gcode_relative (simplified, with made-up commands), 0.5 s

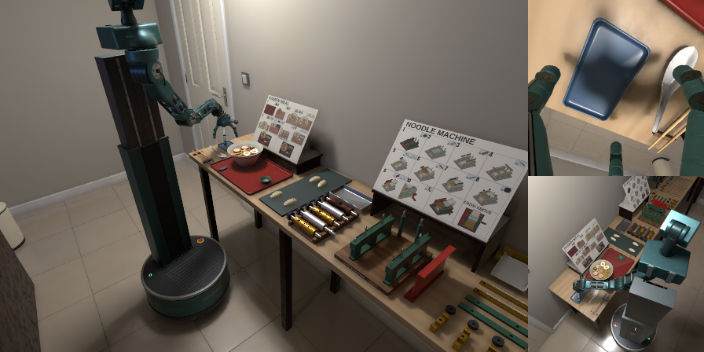R -65 508 80, 0 -1 -100, -23 -97 1, 148, tips 0 -83 153, 72 42 152, -72 42 152. Base. Camera 1336 -671 836, -59 64 -50, 75 66 -5

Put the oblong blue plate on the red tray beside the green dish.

G91 G1 X-1.7 Y5.6 Z0.3 A0.0 B-0.2 C1.1 S147.8
M100 (thumb) 0.0 -0.1 -0.6
